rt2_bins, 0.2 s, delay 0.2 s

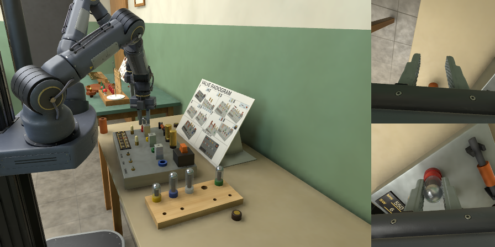R 371 186 94, 0 0 -100, 93 -37 0, 26. L 342 421 162, 0 0 -100, 39 -92 0, 39. Base. Camera 292 -1012 538, 21 91 -35, 97 -22 1

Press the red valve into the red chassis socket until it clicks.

0 128 127 124 128 128 128 216 128 128 128 128 128 128 165 128 128 128
